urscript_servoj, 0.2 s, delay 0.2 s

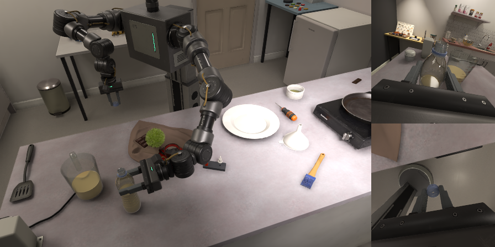R joints 106 -6 -108 107 -67 9 -38, 403 29 88, 0 0 -100, 87 -50 0, 29. L joints 70 60 -110 53 38 31 -78, 712 533 137, 86 -50 -9, -50 -87 0, 54. Torso joints 779. Base. Camera 931 1075 796, -55 -56 -62, -68 73 -6
servoj([1.8472, -0.1087, -1.8807, 1.8678, -1.1698, 0.1656, -0.6552]) # right
rq_move(188) # right
servoj([1.2285, 1.0439, -1.9260, 0.9249, 0.6681, 0.5422, -1.3559]) # left
rq_move(131) # left
set_torso([0.779])
set_base([0.000, 0.000, 0.0000])

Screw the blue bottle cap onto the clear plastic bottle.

servoj([1.8591, -0.0796, -1.8762, 1.8921, -1.1727, 0.1708, -0.6603]) # right
rq_move(195) # right
servoj([1.2519, 1.0570, -1.9377, 0.9525, 0.6533, 0.5337, -1.3625]) # left
rq_move(138) # left
set_base([0.000, 0.000, -0.0004])
